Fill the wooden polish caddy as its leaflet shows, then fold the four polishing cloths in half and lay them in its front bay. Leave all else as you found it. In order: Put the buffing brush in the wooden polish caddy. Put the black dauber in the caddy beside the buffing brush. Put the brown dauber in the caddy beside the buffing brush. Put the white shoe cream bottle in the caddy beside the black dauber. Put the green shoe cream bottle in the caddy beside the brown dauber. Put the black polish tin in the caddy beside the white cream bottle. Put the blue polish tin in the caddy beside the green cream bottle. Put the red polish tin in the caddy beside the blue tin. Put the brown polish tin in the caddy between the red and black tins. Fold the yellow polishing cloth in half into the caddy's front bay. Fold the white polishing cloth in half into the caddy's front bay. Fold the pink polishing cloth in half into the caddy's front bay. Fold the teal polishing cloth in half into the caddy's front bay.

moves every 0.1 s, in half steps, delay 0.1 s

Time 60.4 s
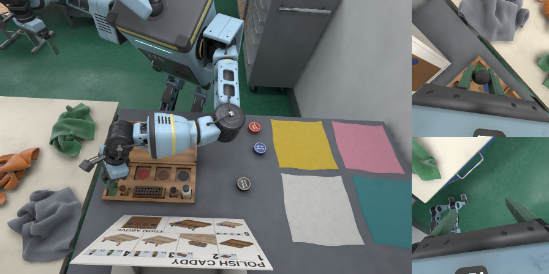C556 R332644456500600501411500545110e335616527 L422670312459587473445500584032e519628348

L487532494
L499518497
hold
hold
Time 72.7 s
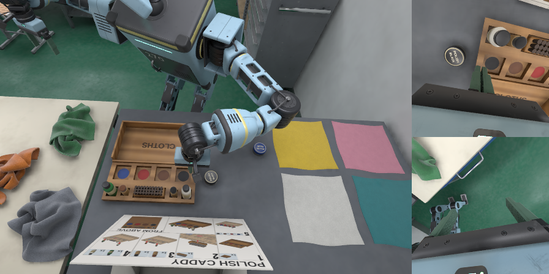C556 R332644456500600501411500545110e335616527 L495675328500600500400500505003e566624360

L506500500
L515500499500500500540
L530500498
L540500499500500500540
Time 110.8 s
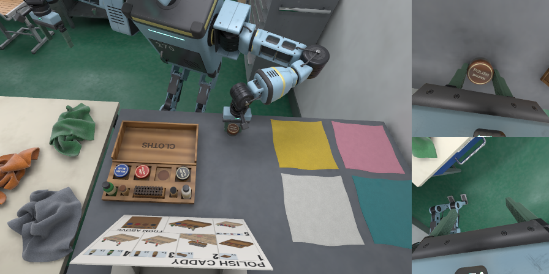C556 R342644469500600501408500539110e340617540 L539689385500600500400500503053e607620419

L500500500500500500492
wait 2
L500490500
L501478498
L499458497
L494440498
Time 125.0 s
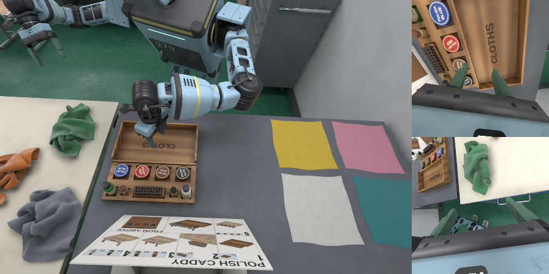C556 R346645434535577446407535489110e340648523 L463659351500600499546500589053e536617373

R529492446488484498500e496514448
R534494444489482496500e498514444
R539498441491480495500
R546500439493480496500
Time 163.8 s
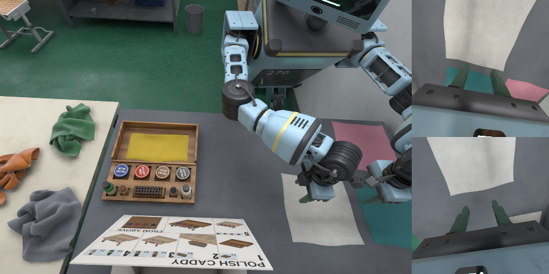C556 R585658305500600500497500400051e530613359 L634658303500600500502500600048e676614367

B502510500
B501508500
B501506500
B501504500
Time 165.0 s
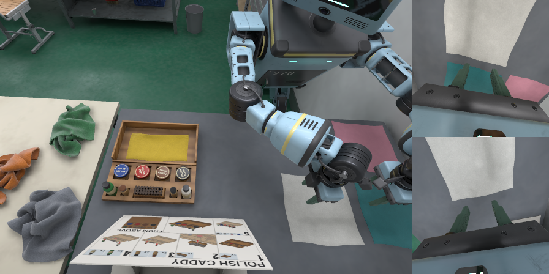C556 R589660304500600500497500400051e534614359 L638660303500600500502500600048e680616367

R501556498 L503556497
R503570499 L504570495
R503572499 L501572496500502500500
R503568499 L501568498
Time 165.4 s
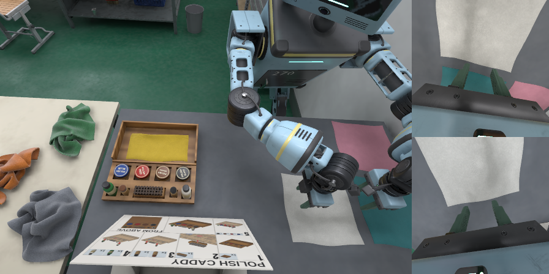C556 R590674304500600500497500400051e534622358 L638674302500600500503500600048e680623367

R501560498 L501560498
R500550500e504520499 L501550498
R500540500499500502500e504512501 L501540498
R500530500 L500532500
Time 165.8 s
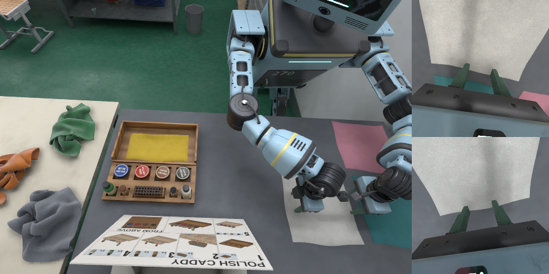C556 R590685304500600500497500400051e535626359 L639685302500600500503500600048e680629367

R500528500 L500528500
R500522500 L500520500
R500512500 L500512500
R500504500 L500506500
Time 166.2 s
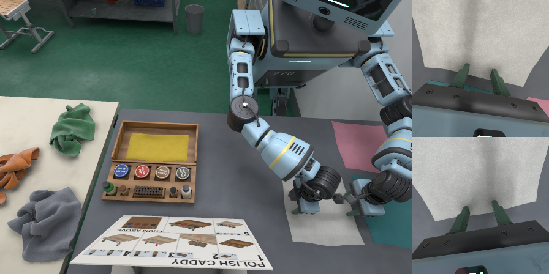C556 R590690304500600500497500400051e536629359 L639690302500600500503500600048e679631368

hold
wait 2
R500504500 L500502500
R500506500 L500506500
R500508500 L500508500
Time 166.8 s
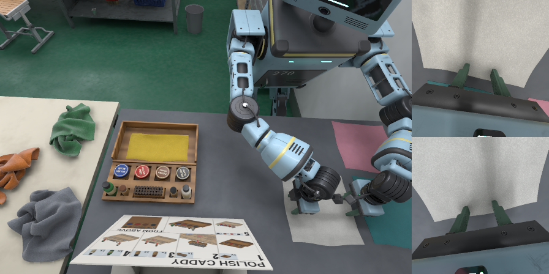C556 R590690304500600500497500400051e536629359 L639690302500600500503500600048e679632368

R500506500 L500506500
R500506500 L500506500
R500508500 L500508500
R500508500500500500497
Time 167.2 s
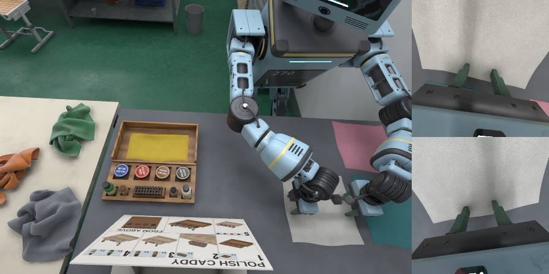C556 R590691304500600500497500400051e536630359 L639691302500600500503500600048e679632368

hold
hold
hold
hold
hold
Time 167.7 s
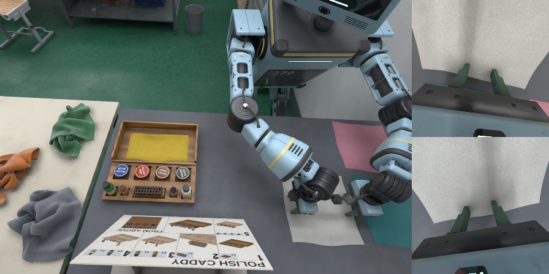C556 R590691304500600500497500400048e536630359 L639691302500600500503500600048e679632368

R501506498500500500495 L500508500500500500495
hold
R501508498 L500506500
hold
R501508498498500499494 L501508498500500500495
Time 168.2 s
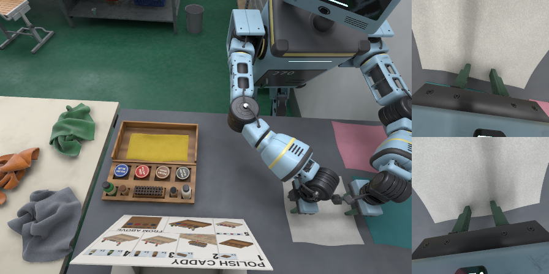C556 R590691304500600501497501400044e536630359 L639691302500600500503500600044e679632368

hold
hold
hold
R499508497500500500495 L501508498499500502494
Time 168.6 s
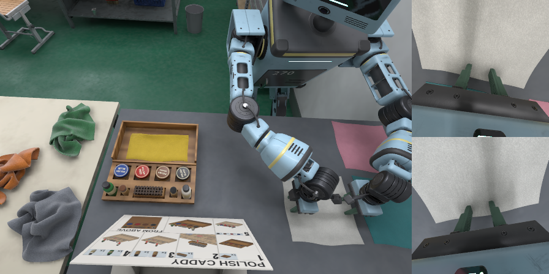C556 R590691304500600500497500400038e536630359 L639691302500600500503500600039e679632368

hold
R499508496 L501508498500500500500
hold
R499508496498500499494 L501508498500500500495
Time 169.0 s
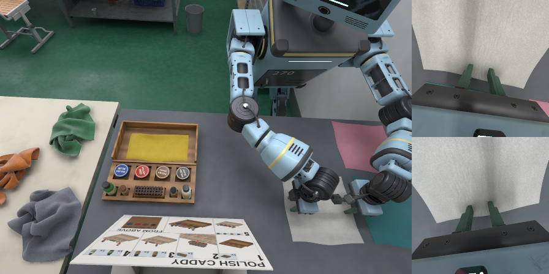C556 R590691304500600501497501400034e536630359 L639691302500600500503500600034e679632368

hold
hold
hold
R499508497500500500495 L501508498500500500494
hold
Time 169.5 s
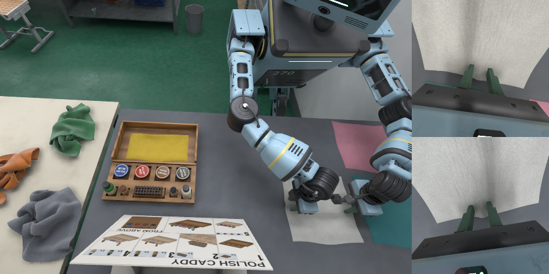C556 R590691304500600500497500400024e536630359 L639691302500600500503500600024e679632368

L501508498
hold
R499510497498500499494 L501506498500500500494
hold
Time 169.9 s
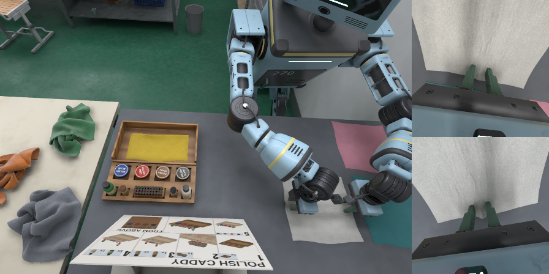C556 R590691304501600500497500400019e536630359 L638691302500600500503500600019e679632368

R499508497499500502500 L501508498
hold
R499508497500500500494 L500508500502500501495
hold
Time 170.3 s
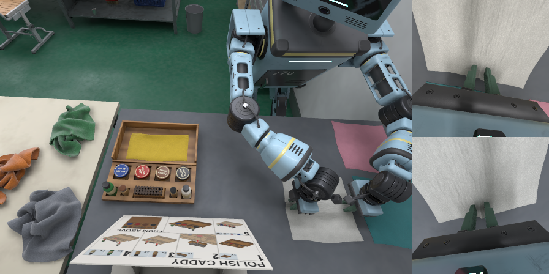C556 R590691304500600500497500400014e536630359 L638691302500600500503500600014e679632368

R498510499
hold
R498508499500500500496 L502508501500500500495
hold
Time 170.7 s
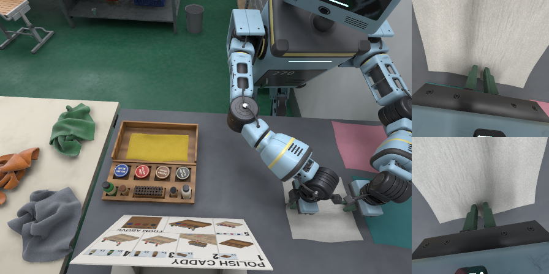C556 R590691304501600500497500400010e536630359 L638691302499600500503500600010e679632368

R498510499
hold
R498510499501500503496 L502508501501500498497
hold
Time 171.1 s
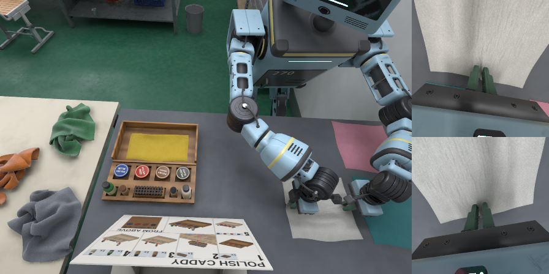C556 R590691304501600500497500400004e536630359 L638691302500600499503501600004e679632368

R497508501501500503503 L503510499503500499503
hold
R498508499500500500495 L502508501501500498495
R498510499
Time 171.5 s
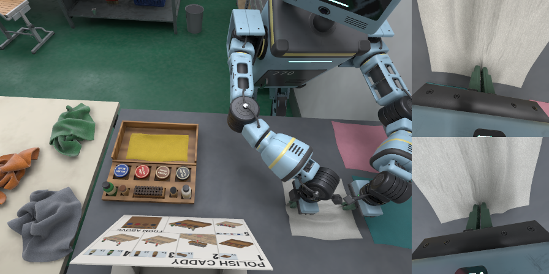C556 R590691304500600500497500400002e536630359 L638691302500600500503500600005e678632368

hold
hold
L502508501502500501500
R497508501
hold
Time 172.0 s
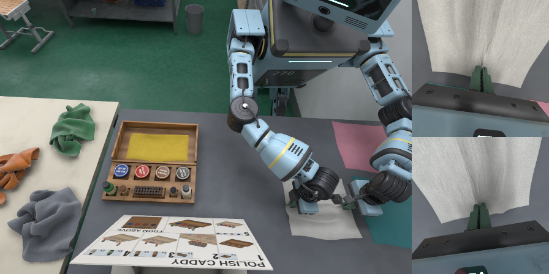C556 R590691304501600500497500400002e536630359 L638691302499600500503500600002e679632368

hold
hold
R496510499
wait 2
R498502499 L503502499
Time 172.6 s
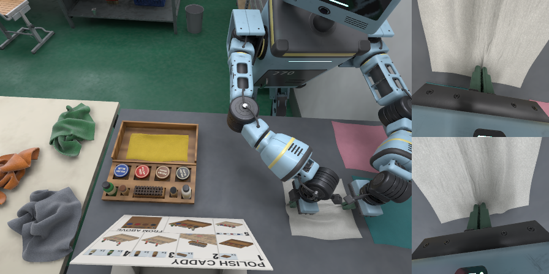C556 R590691304501600500497500400002e536630359 L638691302499600500503500600002e679632368

R498494499 L503494499
R498478499 L503476499
R497460501 L502460501
R497450501 L501452503
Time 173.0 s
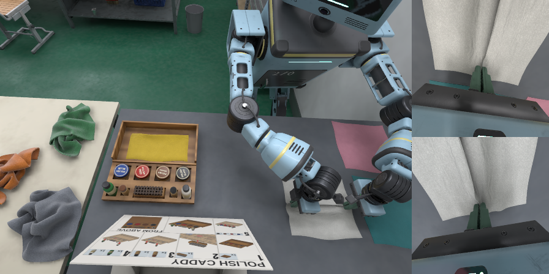C556 R590687304500600500497500400002e535628359 L638686302500600500503500600002e679630367

R498448499 L502448501
R500448500 L503448499
R500446500501500503500 L501448498501500498500
R498446499 L500448500
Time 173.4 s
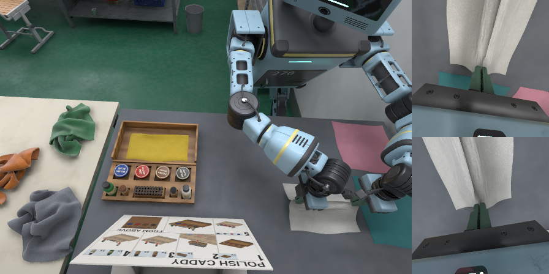C556 R590675304500600500497500400002e535623358 L638675302500600500503500600002e680625367

R500448500 L499448502
R500450500e502470501 L499448502
R499448502e499466502 L501448503
R501450509 L502450507
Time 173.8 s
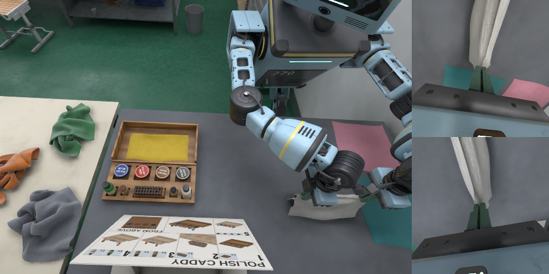C556 R590663304500600500497500400002e536616358 L638663302500600500503500600002e679619367

R501452515 L501452515
R501454523 L501454523e523476506
R501456530 L501458530
R501462530 L502462532
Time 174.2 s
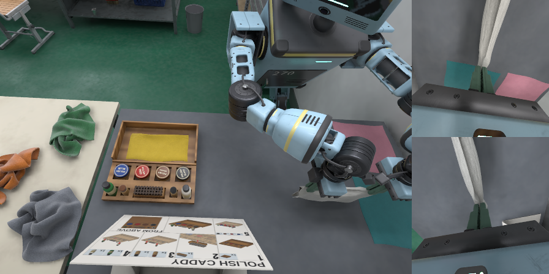C556 R590653309499600500497500400002e533612359 L638653307500600500503500600002e684614367

R501466528 L501466530
R501478522 L501476523
R500486513 L499486515
hold
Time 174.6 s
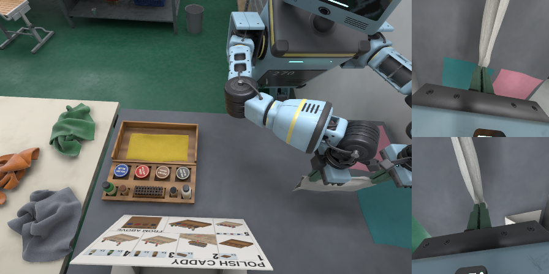C556 R590648313499600500497500400002e531609359 L638648312500600500503500600002e687612368

R500498500
hold
hold
hold
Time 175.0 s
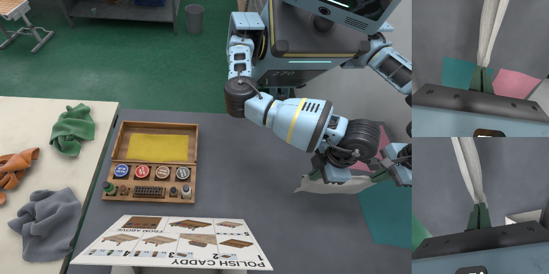C556 R590647313499600500497500400002e531609359 L638648312500600500503500600002e687612368

B500498500
B499496500
B499494500
B498492500
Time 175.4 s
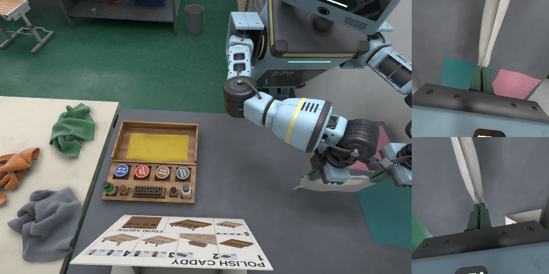C556 R589648313499600500497500400002e529609359 L637648312500600500503500600002e686612368

B498490500
B497487500
B497485500
B497483500
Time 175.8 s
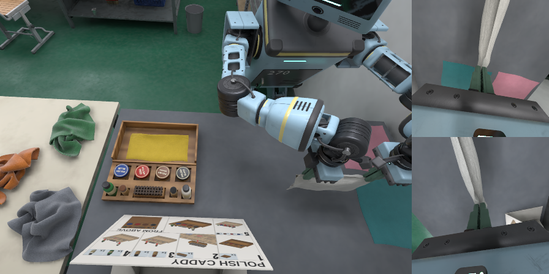C556 R583648314499600500497500400002e524609360 L632648313500600500503500600002e680612369

B496481500
B496480500
R499500502 B495478500
B495475500
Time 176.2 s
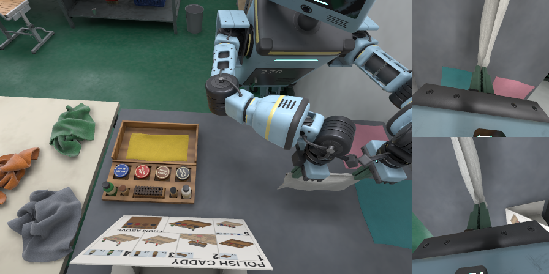C556 R575648316499600500497500400002e515609362 L623648314500600500503500600002e671612370

B495473500
B495472500
L500500500 B494471500
B493469500
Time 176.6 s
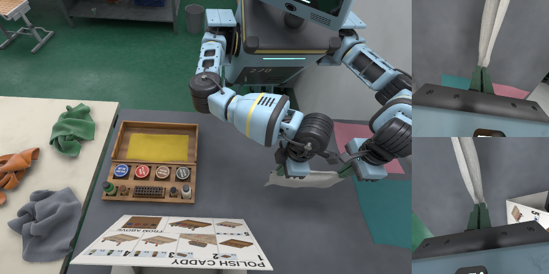C556 R562648317499600500497500400002e502609363 L610648316500600500503500600002e659612372

B493467499
B493467499
B493466500
B493464500
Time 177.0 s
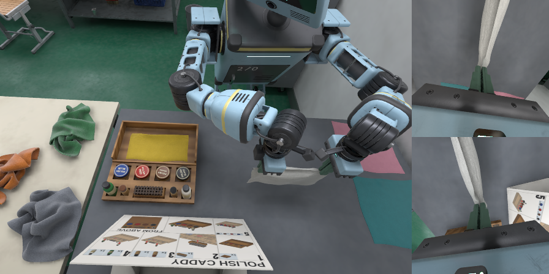C556 R547648319499600500497500400002e487609366 L595648318500600500503500600002e644612374

B493463500
B493462500
B492461500
B492461500
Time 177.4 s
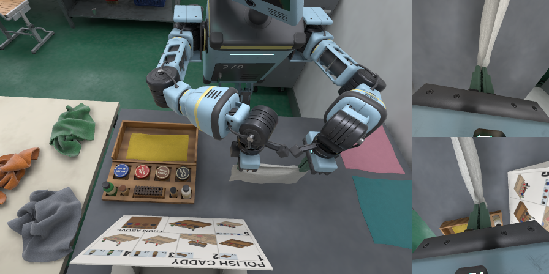C556 R530648322499600500497500400002e470609368 L578648320500600500503500600002e627612376

B492461500
B492460500
B492459500
B492460500
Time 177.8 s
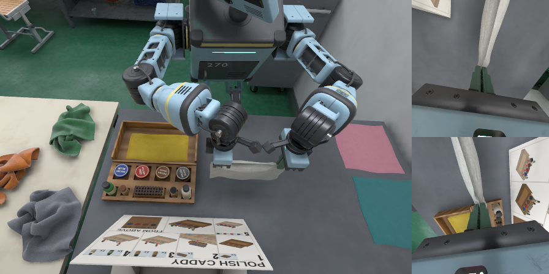C556 R512648324499600500497500400002e453609370 L561648323500600500503500600002e609612379

B492461500
B492460500
B492460500
B492461499
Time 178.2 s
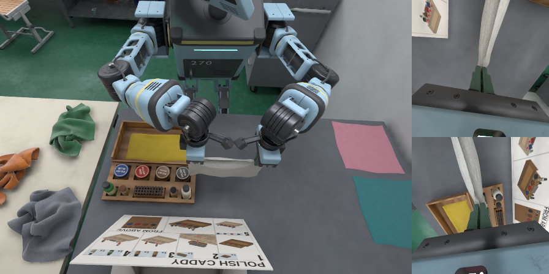C556 R495648327499600500497500400002e435609373 L543648325500600500503500600002e592612381

B492462499
B492462500
B492463500
B493464500
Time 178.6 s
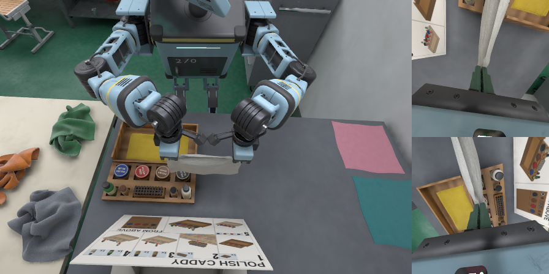C556 R478648329499600500497500400002e418609375 L526648328500600500503500600002e575612384

B493465500
B493466500
B493468500
B494469500
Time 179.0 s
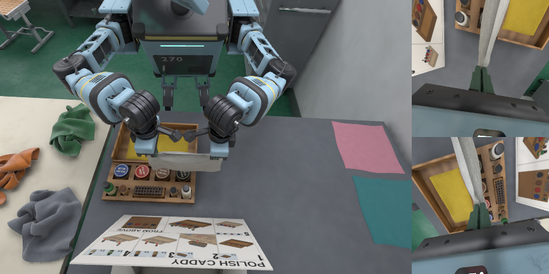C556 R462648332499600500497500400002e403609378 L510648330500600500504500600002e560612386

B494470500
B494472500
B495474500
B495475500
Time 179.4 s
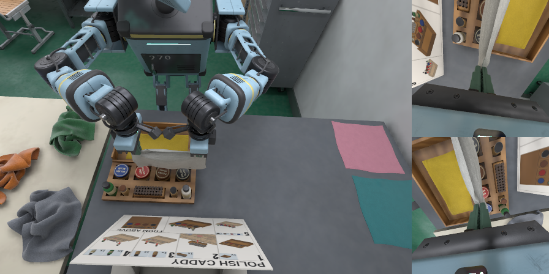C556 R450648333499600500497500400002e390609379 L498647332500600500504500600002e547612388

B495477500
B496479500
B496481500
B497483500
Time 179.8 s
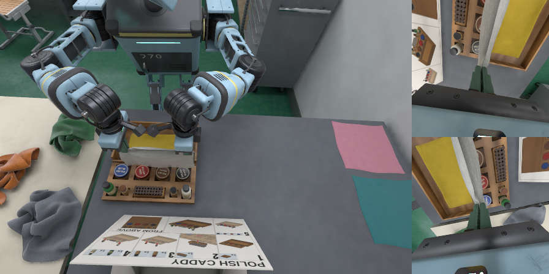C556 R440648335499600500497500400002e381609381 L488648333500600500504500600002e537612389

B497485500
B497487500
B498489500
B498491499
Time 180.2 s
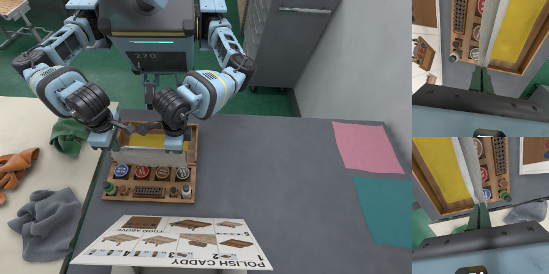C556 R434648336499600500497500400002e375609382 L482647334500600500504500600002e531612390

B499494499
B499496500
hold
hold
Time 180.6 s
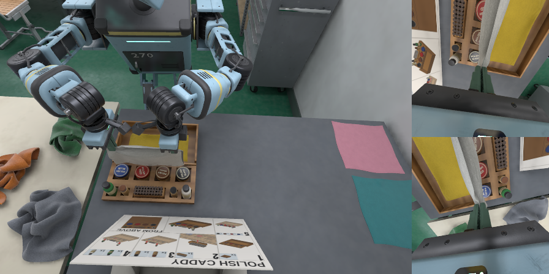C556 R432648336499600500497500400002e373609382 L480648334500600500504500600002e529612390

hold
hold
hold
hold
hold
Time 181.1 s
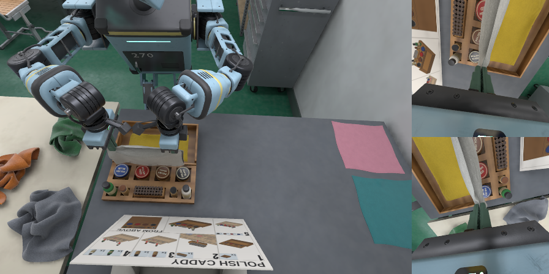C556 R432648336499600500497500400002e373609382 L480648334500600500504500600002e529612390

hold
hold
hold
hold
R501504498 L501504498
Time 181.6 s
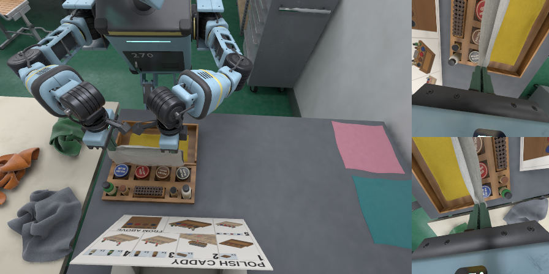C556 R432648336499600500497500400002e373609382 L480648334500600500504500600002e529612390

R501508498 L503508499
R501516496 L505516497
R504522495 L508522496500498500500
R504528495498498499500 L508528496497498501500
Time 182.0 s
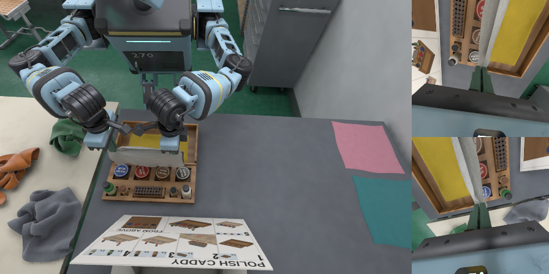C556 R433650335499600500497500400002e373611382 L481650334500600500504500600002e530614390

R503530499496498499500 L508528501496498501500
R501528511494500500500 L506528513494500500500
R501528522489500501500 L503528522490500499500
R499528527487500500500 L502528526487500500500
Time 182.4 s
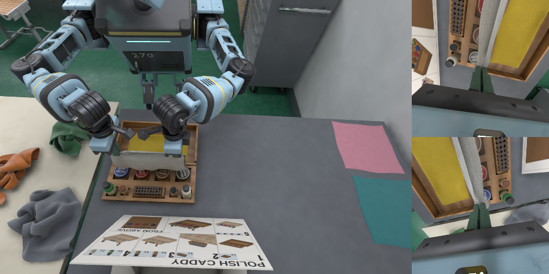C556 R433656336500600496498496400002e370615382 L482656335500600496503504600002e536619392

R499526529489500501500 L502528526487500500500
R499526527489500501500 L501526528489500501500
R499526527487500500500 L501524528489500501500
R501524530487500500500 L502524530489500501500
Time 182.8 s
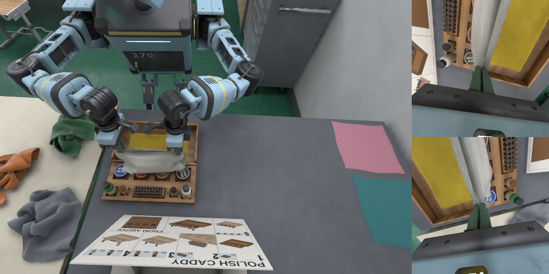C556 R434662342500599487498487401002e364618383 L482662341499599487503513599002e543623395

R500522532489500501500e479504506 L502524532487500500500
R500522532489500501500 L502522530488500498500
R498522531489500503500 L501522530490500499500e527510515
R501522530489500501500 L501522530489500501500e525508515
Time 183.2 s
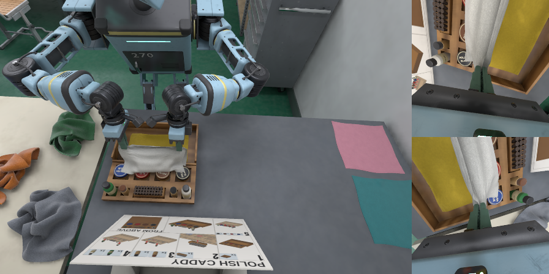C556 R434667349500598478498478402002e360620385 L483667348500598478503522598002e550626398

R501520530489500501500 L502522530489500501500
R500522532491500501500 L502520532491500501500
R501520530491500501500 L501518530492500499500
R499520527491500501500 L501520528492500499500
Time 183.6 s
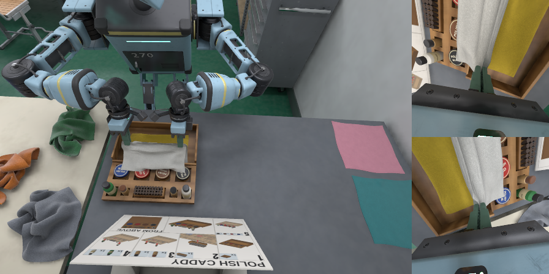C556 R434672356499596471498471404002e357623385 L483672355499596471502529596002e554629401

R499520527491500501500 L501520528492500499500
R501520528494500500500 L501520528492500499500
R501520530494500500500 L501520528492500499500
R501520530493500502500 L501520528492500499500
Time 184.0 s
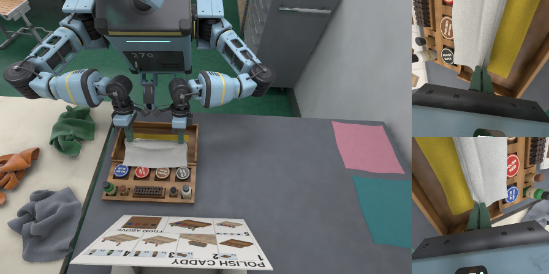C556 R434676362499594465498465406002e357625386 L483676361499594465503535593002e557632404

R499518527491500501500 L501518528494500500500
R500518525494500500500 L502518526494500500500
R501518523496500501500 L501518523
R501516522 L501516522496500499500
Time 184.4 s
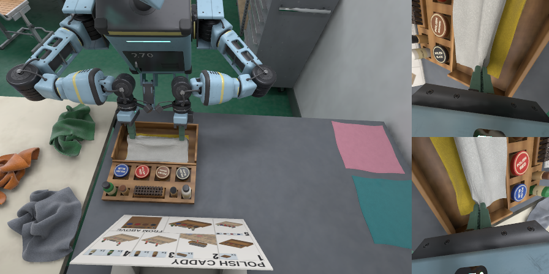C556 R434680368499592460498460408002e357628386 L483680367499592460503540592002e559635406

R499514521497500501500 L502514520
R499514521 L502514520497500501500
R500514519498500499500e504502499 L501514517
R500510513 L500510513
